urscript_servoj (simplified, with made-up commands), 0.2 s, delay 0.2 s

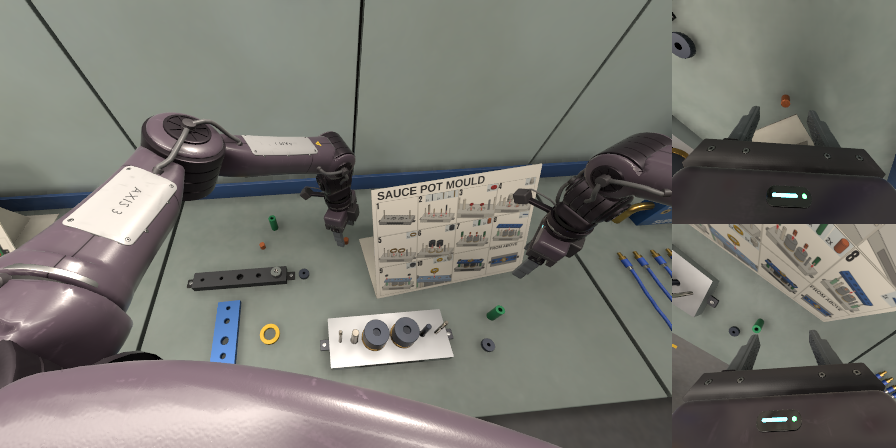R joints 108 51 -129 90 -64 11 65, 511 -333 1032, 0 0 -100, 89 -45 0, 71. L joints 82 13 -117 57 -55 15 40, 573 83 920, -3 -16 -99, 99 -16 0, 68. Torso joints 884. Base. Camera 130 13 1584, 57 13 -81, 21 -98 0
right: servoj([1.8788, 0.8817, -2.2535, 1.5769, -1.1250, 0.1908, 1.1384])
right: rq_move(90)
left: servoj([1.4323, 0.2323, -2.0375, 0.9985, -0.9669, 0.2688, 0.6956])
left: rq_move(96)
set_torso([0.884])
set_base([0.000, 0.000, 0.0000])

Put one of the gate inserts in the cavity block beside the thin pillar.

right: servoj([1.8783, 0.8805, -2.2534, 1.5750, -1.1250, 0.1922, 1.1377])
left: servoj([1.4165, 0.2121, -2.0436, 0.9623, -0.9587, 0.2749, 0.6870])
set_base([0.000, 0.000, -0.0001])
